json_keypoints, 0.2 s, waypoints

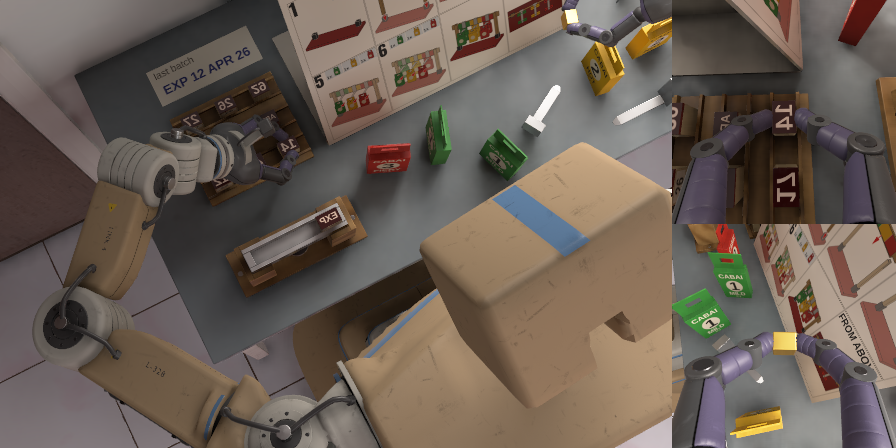R 357 -300 187, 26 70 -67, 94 -35 0, 14, tips 0 -15 145, 0 15 146. L 418 113 33, 0 -64 -77, -100 0 0, 14, tips 0 16 145, 0 -15 146. Base. Camera 64 221 1377, 16 -9 -98, -46 -89 0
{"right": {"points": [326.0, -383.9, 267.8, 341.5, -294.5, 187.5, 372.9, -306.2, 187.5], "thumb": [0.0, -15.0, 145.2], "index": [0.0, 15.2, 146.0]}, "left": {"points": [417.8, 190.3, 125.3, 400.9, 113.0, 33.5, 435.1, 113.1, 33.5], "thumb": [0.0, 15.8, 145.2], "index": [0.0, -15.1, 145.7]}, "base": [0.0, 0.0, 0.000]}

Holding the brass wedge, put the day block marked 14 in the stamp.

{"right": {"points": [326.0, -383.9, 267.8, 347.7, -296.8, 187.5, 366.8, -303.9, 187.5], "thumb": [0.0, 5.0, 136.1], "index": [0.0, -14.0, 130.4]}, "left": {"points": [418.0, 190.0, 132.0, 408.2, 112.7, 40.2, 428.2, 112.8, 40.2], "thumb": [0.0, 0.9, 138.9], "index": [0.0, 6.9, 136.3]}, "base": [0.3, -0.1, 0.000]}
